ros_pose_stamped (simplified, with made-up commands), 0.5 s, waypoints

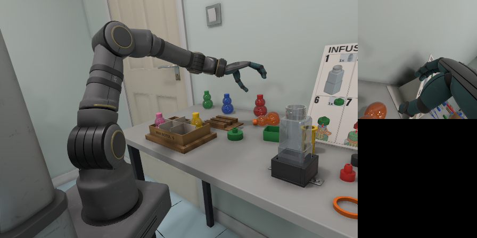R 543 -287 168, 17 -56 -81, 20 -79 58, 60, tips 12 3 104, 18 75 106, 3 76 105. Base. Camera -290 -384 314, 86 42 -29, 40 -91 -13
pose: {position: {x: 0.5435, y: -0.2870, z: 0.1677}, orientation: {x: 0.945, y: 0.120, z: 0.050, w: 0.302}}
gripper: {position: 0.0599}
thumb: {thumb_x: 0.0125, thumb_y: 0.0030, thumb_z: 0.1044}
index: {index_x: 0.0182, index_y: 0.0752, index_z: 0.1056}
middle: {middle_x: 0.0034, middle_y: 0.0757, middle_z: 0.1054}
base: {forward: 0.0000, left: 0.0000, turn_left: 0.000}

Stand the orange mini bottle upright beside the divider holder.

pose: {position: {x: 0.5508, y: -0.2798, z: 0.1216}, orientation: {x: 0.866, y: 0.403, z: -0.075, w: 0.286}}
gripper: {position: 0.0597}
thumb: {thumb_x: 0.0123, thumb_y: 0.0034, thumb_z: 0.1041}
index: {index_x: 0.0186, index_y: 0.0745, index_z: 0.1056}
middle: {middle_x: 0.0035, middle_y: 0.0759, middle_z: 0.1054}
